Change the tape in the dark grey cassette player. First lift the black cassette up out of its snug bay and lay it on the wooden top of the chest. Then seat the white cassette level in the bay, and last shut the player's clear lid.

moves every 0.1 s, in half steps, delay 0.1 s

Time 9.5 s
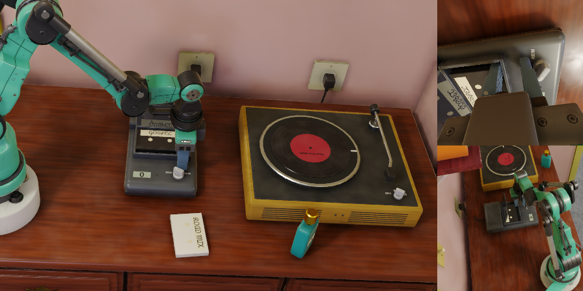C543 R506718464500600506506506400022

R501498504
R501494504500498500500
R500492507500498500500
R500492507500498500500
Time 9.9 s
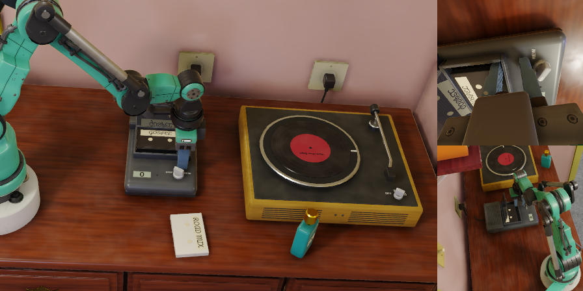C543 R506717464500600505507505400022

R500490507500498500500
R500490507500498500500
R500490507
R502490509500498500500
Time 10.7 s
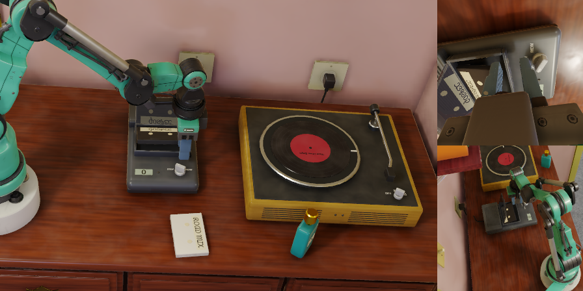C543 R506714467500600505510505401022

R506494508500488500500
R507494510500482500500
R510496510500478500500
R514498512500474500500
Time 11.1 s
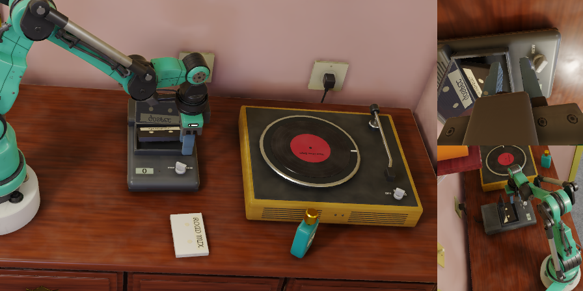C543 R507712468499600505518505402022

R516498511500474500500
R514500509500472500500
R514504509500472500500
R513506508500474500500
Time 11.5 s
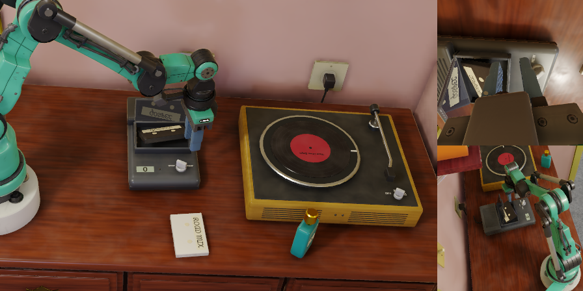C543 R510712471498600505537505407022

R509508506504478502500
R504510505507482502500
R501510502508484504500
R500508503509482506500
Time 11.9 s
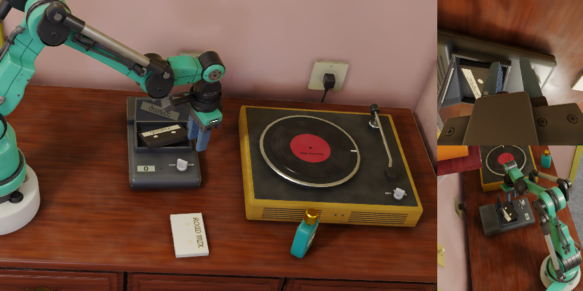C543 R512713472496600507551508415022

R500508507513476510500
R503506510517470513500
R504506512515470514500
R501506512511472512500
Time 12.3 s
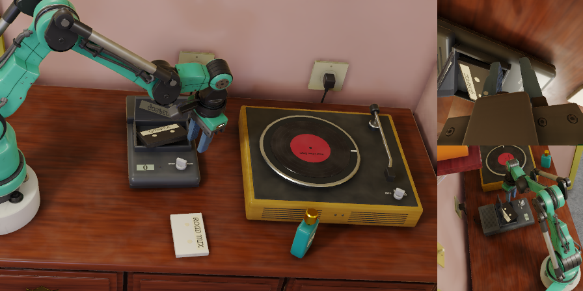C543 R513714473488598514564519425022

R499504508506484505500
hold
hold
R500500500500500500500
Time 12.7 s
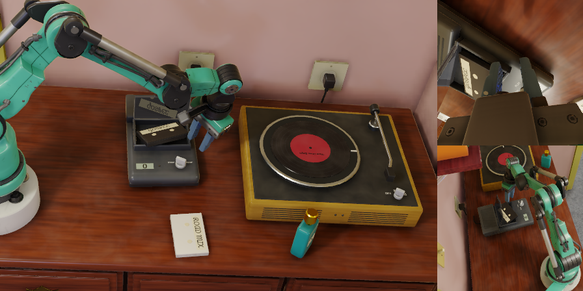C543 R513715475481597517572526436022

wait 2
R502492493
R503482483
R495476479502506493500
R483476480504514485540
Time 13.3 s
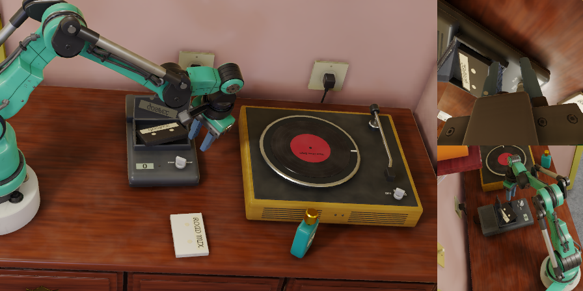C543 R513712472483597518572525435022

R461484491507522475540
R441494501511530467540
R432498506513532463540
R429498508513534460525
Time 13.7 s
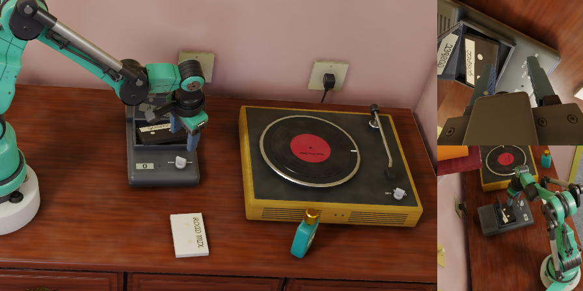C543 R502710471509596526562515423060

R430498507511534462500
R436500508511532464500
R454508512509522476500
R474516515505512486500
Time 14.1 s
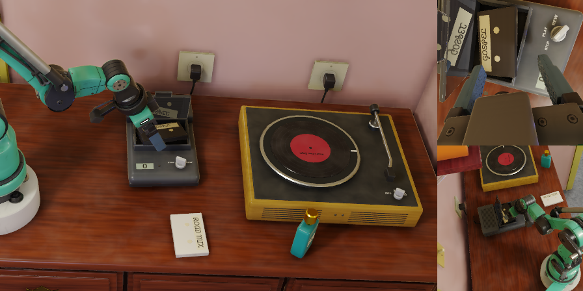C543 R490710473536589528548508413064

R488514511
hold
hold
hold
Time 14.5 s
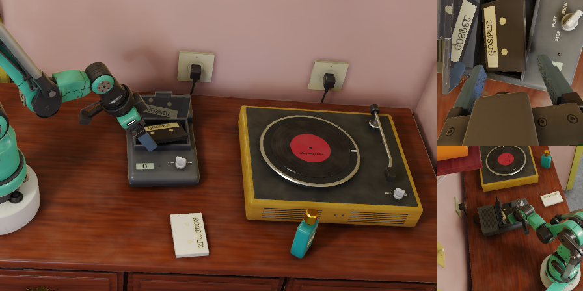C543 R488712475540587528545507411064

R509504498497502502500
R518508497495502504500
R522510496495502506500
R520510497495502506500
R514512499
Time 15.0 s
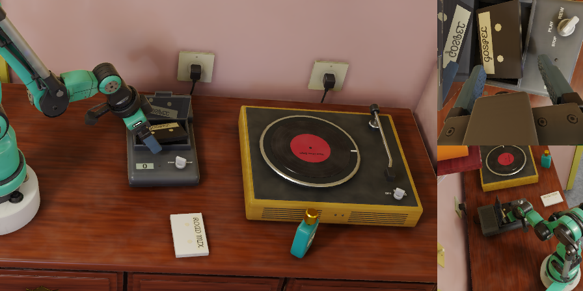C543 R491713474538589525544506410064

R504512499
R501506492
R502502486
R503502483
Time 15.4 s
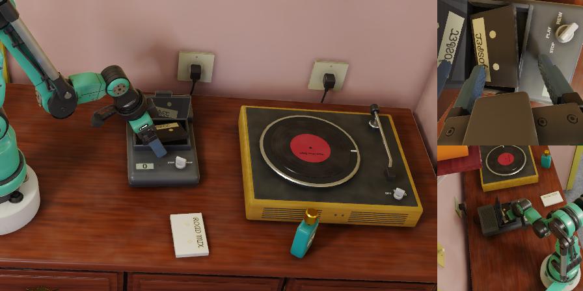C543 R493715473537590524543506410064

R501502482
R503502480
R503500483
R502492489
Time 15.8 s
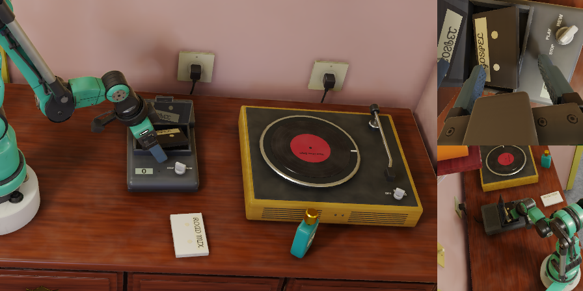C543 R493715470537590524543506410064

R498486497497502500500
R489486506494506499500
R481490511490508497500
R478494514490510497500
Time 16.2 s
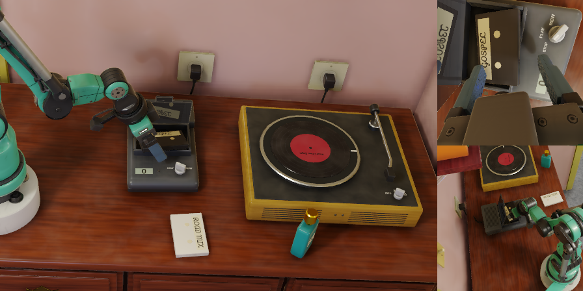C543 R492713469537590522542504409064

R478496514490510497500
hold
R495498504
hold
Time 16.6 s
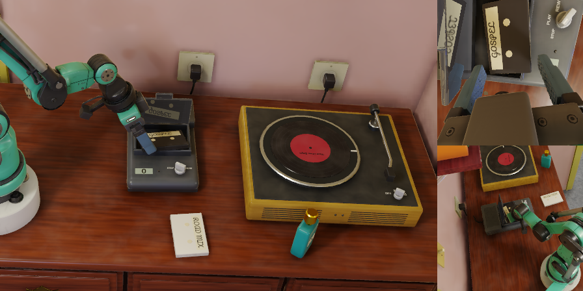C543 R488712472540591513536498407064

hold
R498508501509510498500
R498516501515518496500
R504520502512514496500
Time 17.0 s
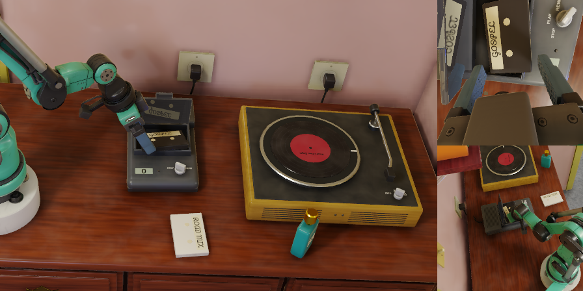C543 R488713472542590515532501405064

R510520503506506498500
R507514502
hold
hold
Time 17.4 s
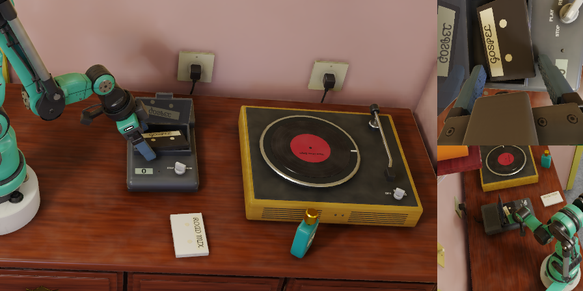C543 R489716472543588517528505404064

R500500500500500500493
hold
hold
hold
R500500500500500500493
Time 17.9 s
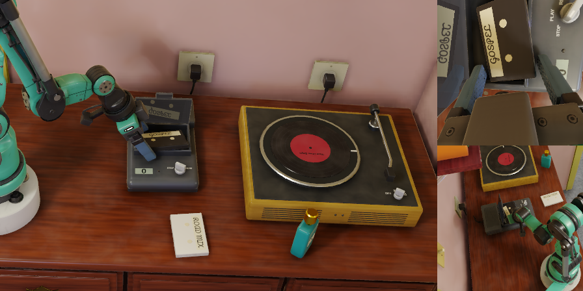C543 R489716472543588517528505404057

hold
hold
hold
R501488494500500500493
R500476487500500500504
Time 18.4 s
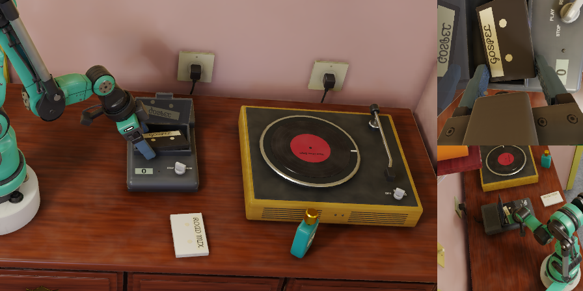C543 R489716472543588517528505404056

R499464481500502500500
R495460479499508498500
R490472483499528498500
R484488492499548498500
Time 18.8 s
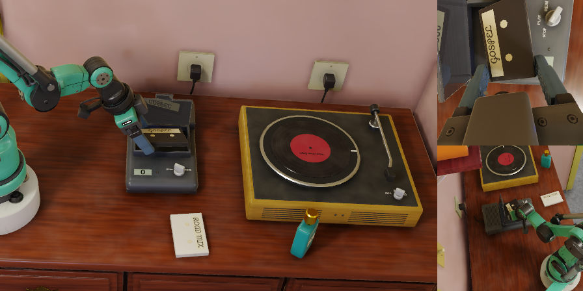C543 R489709468544589514523504403056

R480496497499558498500
R474500499499562498500
R473500500499562498500
R471500501499562498500
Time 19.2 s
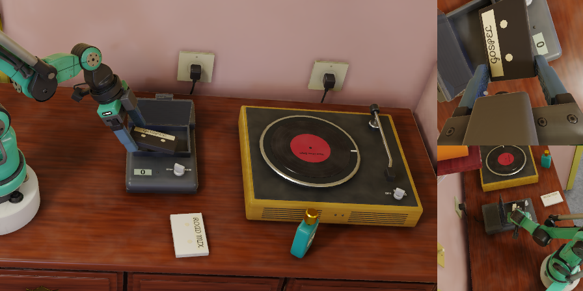C543 R484708468547588494482503402056

R461502511500562497500
R446502525500562497500
R433502540499560498500
R425502550499558498500
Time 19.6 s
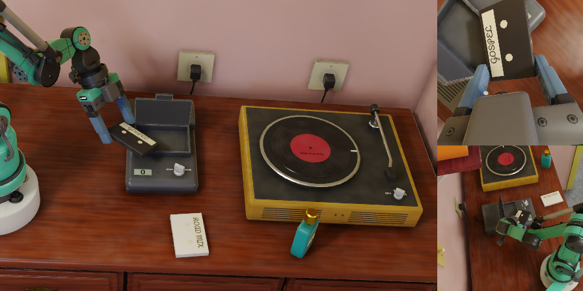C543 R475708471541587474442503419056

R424508551499558498500
R430520550500554500500
R451542534500536500500
R474560519
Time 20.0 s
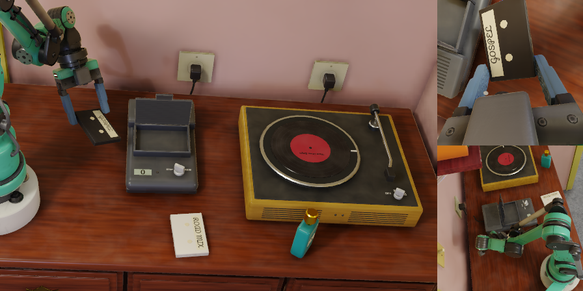C543 R459713482529586458415504448056

R490558507
R497548502
R500534500
R500522500
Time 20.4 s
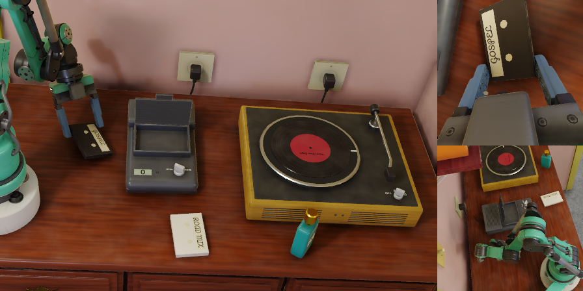C543 R458722483528586458414504449056

hold
R500504500
hold
hold
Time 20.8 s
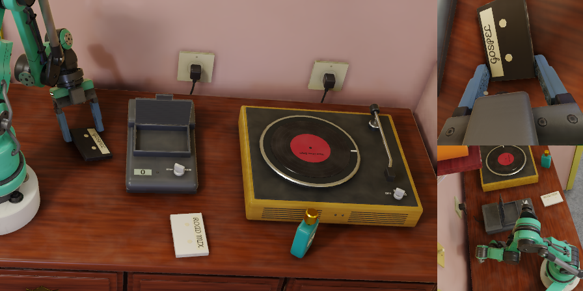C543 R458724483529586458414504449056

R501500502501500502520
hold
hold
R500500500500500500500
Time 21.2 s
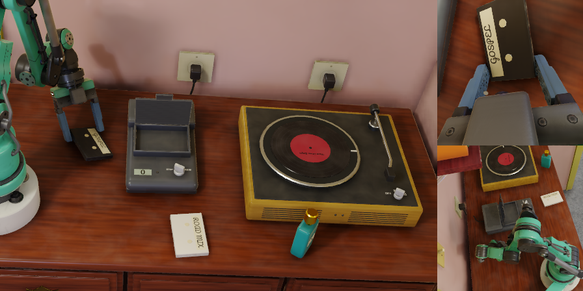C543 R458724483528586458414503449056

hold
hold
R500498500
R500482500
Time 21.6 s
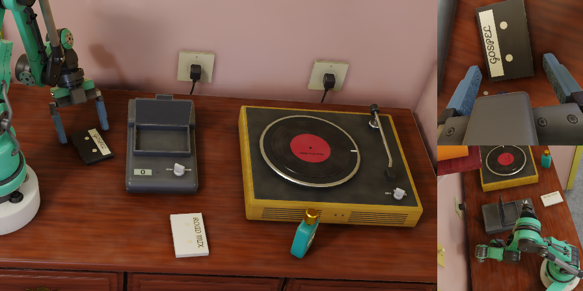C543 R458724483528586458414503449076

R500460500
R500438497
R506424491
R520432470500504500500
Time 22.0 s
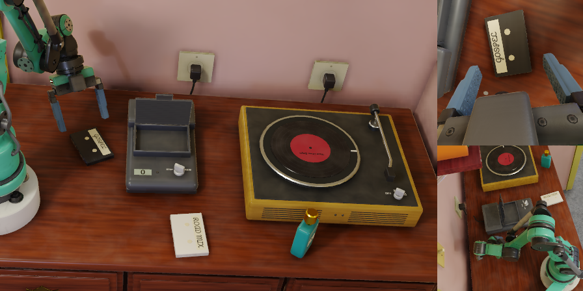C543 R458712482528587458414503449076

R536448448501508502500
R552464429501510502500
R561476418501512502500
R565484417501512502500
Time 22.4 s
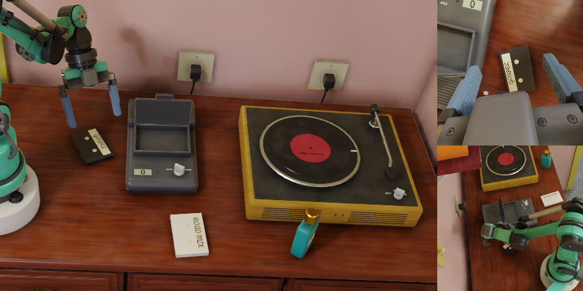C543 R467704471524587458411503454076

R568490420501512502500
R576496424501514502500
R581504428501516502500
R586512434501518502500
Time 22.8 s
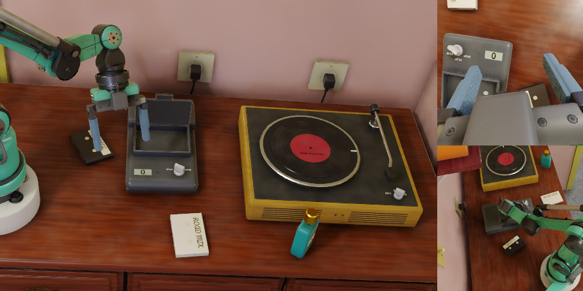C543 R481703455519588457407502463076

R589516439501518502500
R590518443501518502500
R588524445504518502500
R576538454503516500500
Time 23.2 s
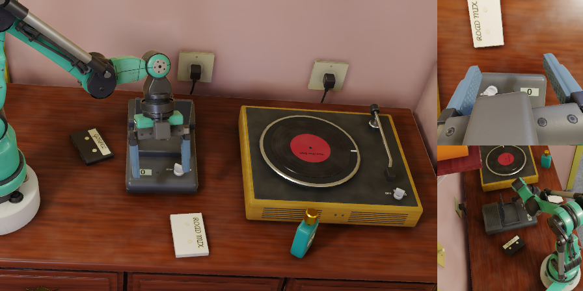C543 R499706442511589456403500476076

R558552464501512502500
R531558482
R512554493500502500500
R503532500
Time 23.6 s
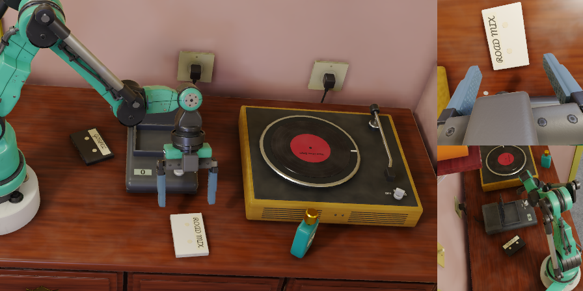C543 R509716436507590457402499483076

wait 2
R500500500
R500502500
R502510496
R502520493
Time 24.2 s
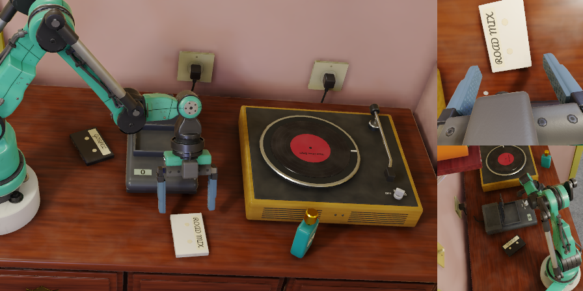C543 R509719436507590457401500483076

R502526493502500499500
R502526493
R501516494
hold
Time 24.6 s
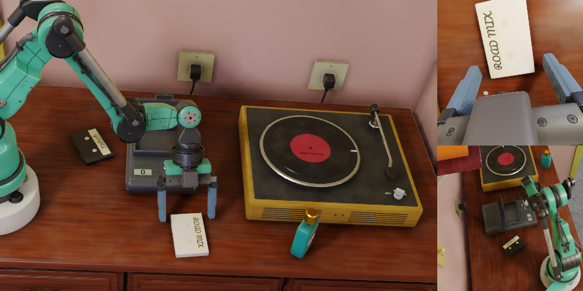C543 R510724434508590457401500483076

hold
R500500500500500500493
hold
hold
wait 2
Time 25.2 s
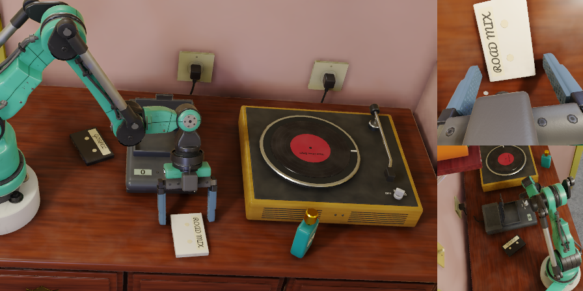C543 R510725434508590457401500483072

R501500502500500500493
hold
R500500500500500500493
hold
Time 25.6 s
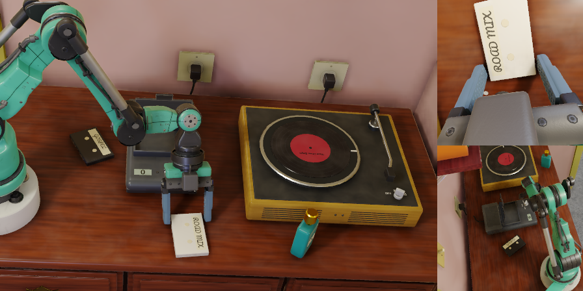C543 R510725434508590457401500483056

R500500500500500500493
hold
R500500500500500500493
R500500500500500500504
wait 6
R500494500
R500486500
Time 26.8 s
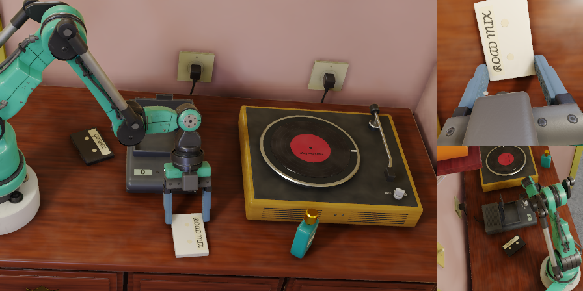C543 R510725434508590457401500483055

R500476500
R500470500
R500468500
R500468500
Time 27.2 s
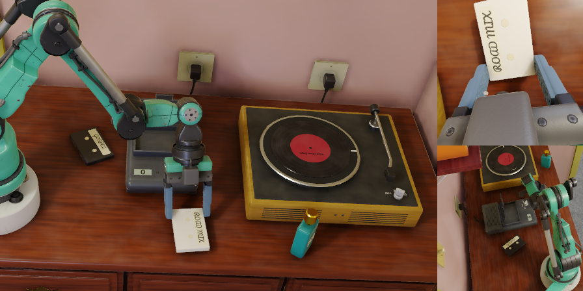C543 R510720434508590457401500483055

R500468500
R500468500
R498470501
R497472502
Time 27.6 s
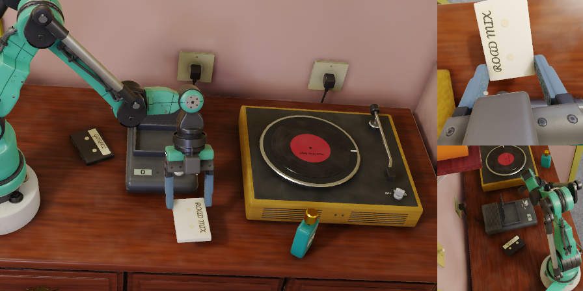C543 R510714434508590457401500483055

R494474505
R492476506500498500500
R490480507498490501500
R490482510498478504500
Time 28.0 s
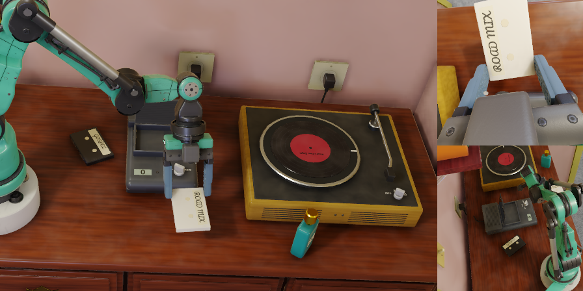C543 R509708435508590457402500482055

R488484514499458506500
R485486516499444506500
R480490520498436507500
R478494524499434508500
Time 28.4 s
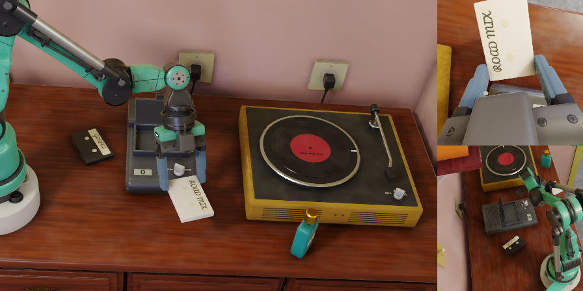C543 R506705438516590460410497457055

R477498527499436508500
R476498528499436508500
R473500527499434508500
R473500527499436508500
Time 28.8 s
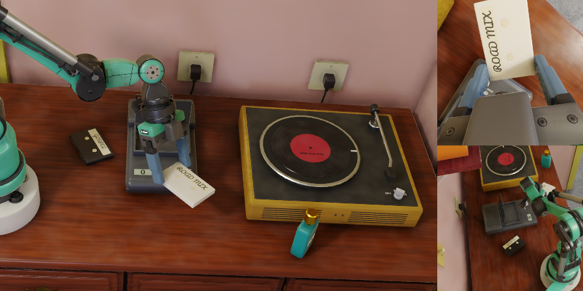C543 R501704443528591469440492421055

R473500527498436507500
R471498529498434507500
R471500529499436508500
R471500529499436508500
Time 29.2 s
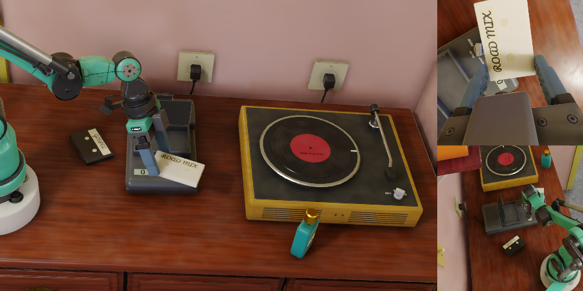C543 R495704449535592483483489402055

R471500529498436507500
R471500531498434507500
R478502534499438508500
R482504536499446508500
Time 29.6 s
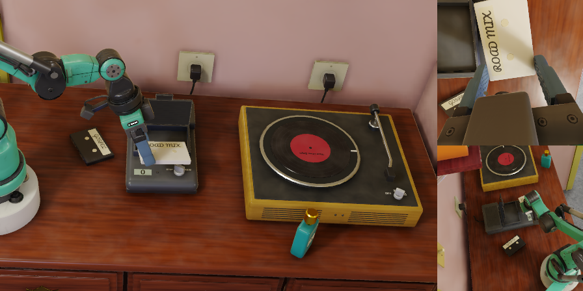C543 R489704455534594498529487405055

R491508542498466504500
R497510542
R501508529500498500500
hold
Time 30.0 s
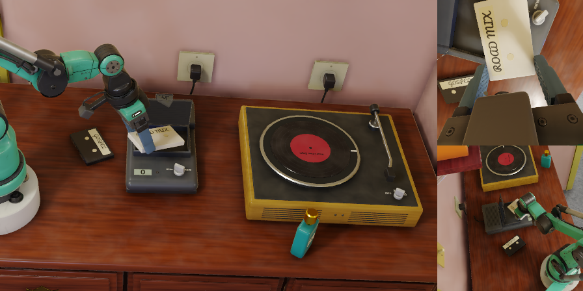C543 R487705464530595505553488416055

hold
hold
R502512509
R505524516
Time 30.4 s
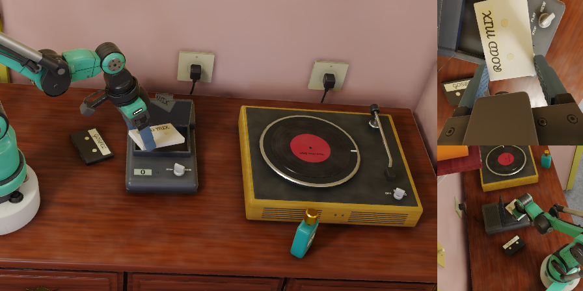C543 R487707465530595506553488416055

R505528521
R506526518
R504522515
R503516510
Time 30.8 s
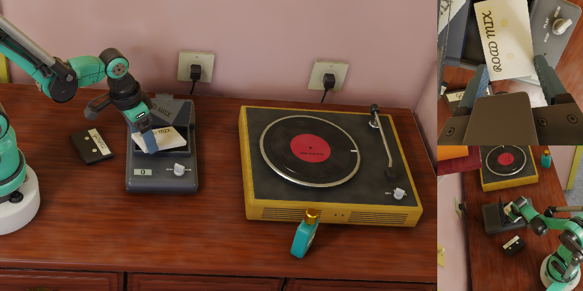C543 R488712469530595506553488416055

R502508506
hold
hold
R500500500500500500511
hold
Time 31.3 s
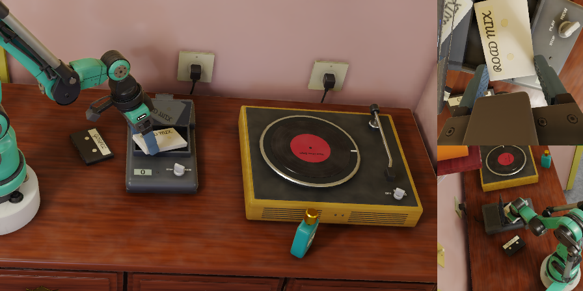C543 R489713470530595506553488416055

hold
hold
R500498500
R494484499
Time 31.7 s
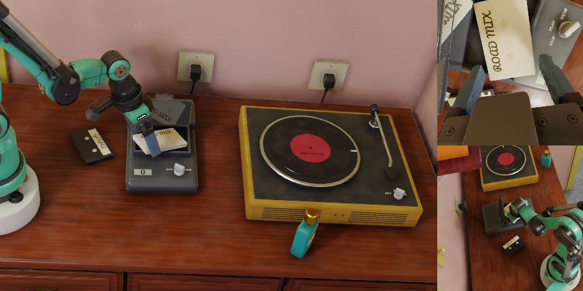C543 R489713470530595506553488416066

R492472496500496500460
R495478484499474506460
R501490472500450513460
R505496466499436516500
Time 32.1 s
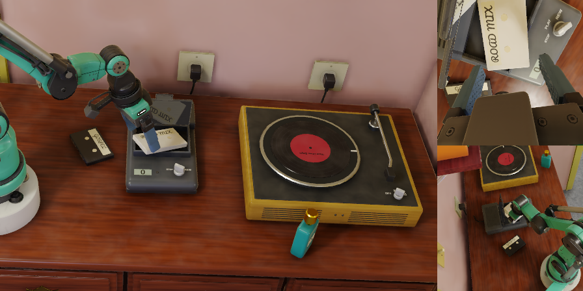C543 R488709468526596509563490423063

R504496465498434514460
R504496465498436514500
R504498465498438514500
R503512478499460508500
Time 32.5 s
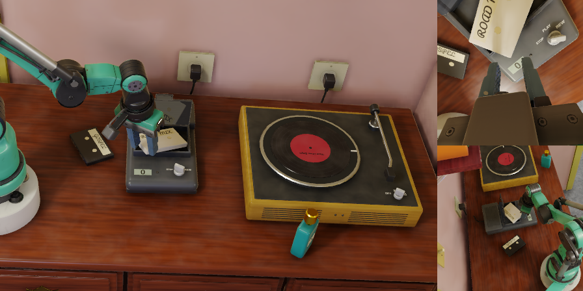C543 R489708459507598517594499465025

R501524492
R500520500
hold
hold
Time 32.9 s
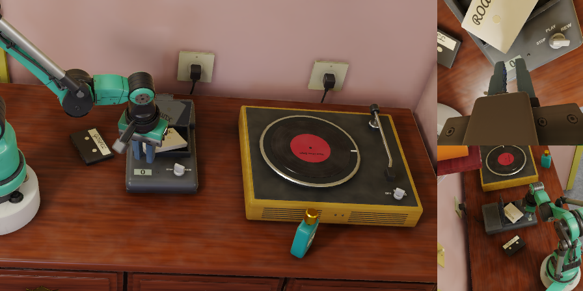C543 R489712458505598517596500472012

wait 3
R501502512500504500500
R503504520500508500500
R501504519500512500500
R498502511500514500500
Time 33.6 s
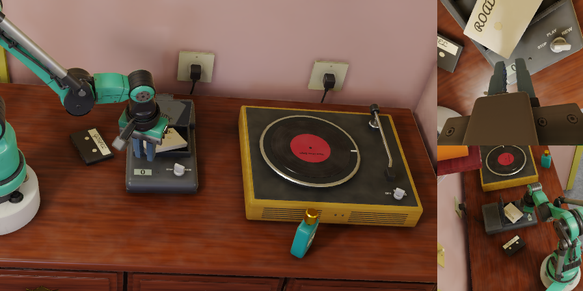C543 R489712461506598517595500468012

R496500511500516500500
R495498514500516500500
R496494515500516500500
R498490514500514500500
